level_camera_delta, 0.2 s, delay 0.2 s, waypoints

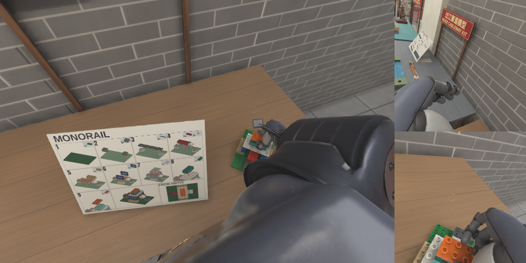R 226 576 355, -25 96 14, 43 -2 90, 15, tips 17 25 107, 17 67 108, 6 44 66, -10 42 60, -21 40 54. L -521 120 -24, -17 56 81, 99 8 15, 96, tips 15 12 123, 21 -106 124, 4 -106 125, -13 -107 122, -28 -104 102. Base. Head -40 56. Camera 680, 0 83 56, 100 0 0

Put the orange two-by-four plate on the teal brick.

R500510500500500499485t500503499i500497499m500500499r500500499l500500500 L500500500t500500500 B500500500 E502500
